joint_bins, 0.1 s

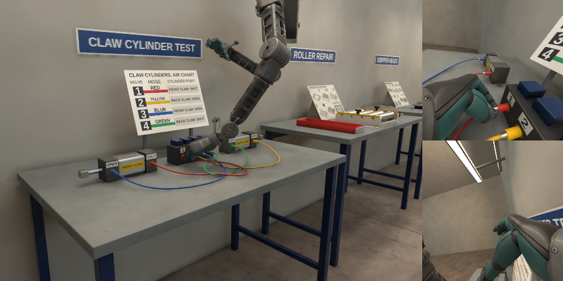R joints -1 15 -34 126 80 -49 -12, 299 118 520, -34 85 -41, 60 53 60, 96, tips 15 -12 123, 21 106 124, 4 106 125, -13 107 122. L joints -19 44 -23 57 62 22 57, 330 547 45, 58 -37 -73, -54 -84 0, 0, tips 13 -37 124, 17 -55 126, 6 -45 63, -11 -43 56. Torso joints 664. Base. Camera -114 1824 413, 25 -94 -21, -97 -26 1

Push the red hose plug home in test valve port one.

128 128 128 128 128 128 128 255 128 128 128 128 128 128 128 128 128 128 128 128 129 128 127 127 128 128 129 0 128 139 132 127 115 132 128 129 130 129 129 131 128 128 128 128
